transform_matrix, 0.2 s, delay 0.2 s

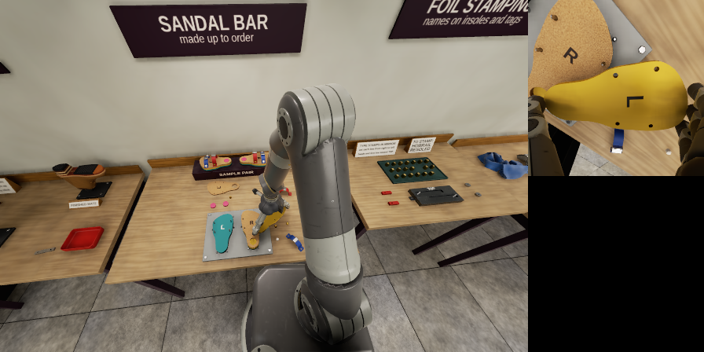R 432 119 906, 0 -1 -100, 73 -68 0, 152, tips 0 -109 166, 30 104 169, 0 109 166, -30 104 170. Base. Camera 18 156 1702, 65 -1 -76, -1 -100 0
matrix: 0.679 0.734 -0.003 0.432 0.734 -0.679 -0.006 0.119 -0.006 0.001 -1.000 0.906; gripper: 0.152; thumb: 0.000 -0.109 0.166; index: 0.030 0.104 0.169; middle: 0.000 0.109 0.166; ring: -0.030 0.104 0.170
base: 0.000 0.000 0.000

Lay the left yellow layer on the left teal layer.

matrix: 0.419 0.908 0.005 0.397 0.908 -0.419 -0.002 0.216 0.000 0.005 -1.000 0.906; thumb: 0.000 -0.104 0.169; index: 0.030 0.105 0.169; middle: 0.000 0.099 0.172; ring: -0.030 0.102 0.171
